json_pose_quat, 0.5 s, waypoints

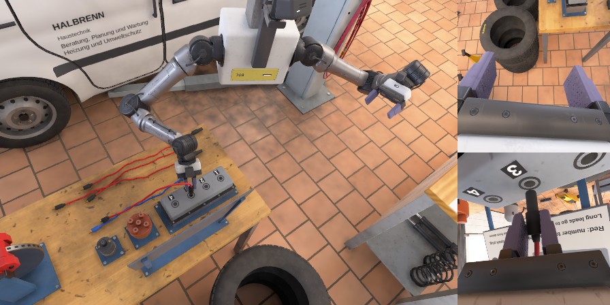R 522 -306 177, 61 9 -79, -13 99 0, 20. L 387 412 476, 45 -71 -55, -89 -36 -27, 94. Camera 1040 -337 1263, -52 16 -84, 12 99 11
{"right": {"position": [0.522, -0.306, 0.177], "rotation": [0.325, -0.063, 0.943, 0.024], "gripper": 0.020}, "left": {"position": [0.387, 0.412, 0.476], "rotation": [0.159, 0.692, -0.544, 0.448], "gripper": 0.094}}

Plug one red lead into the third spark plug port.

{"right": {"position": [0.522, -0.305, 0.163], "rotation": [0.326, -0.061, 0.943, 0.018], "gripper": 0.000}}
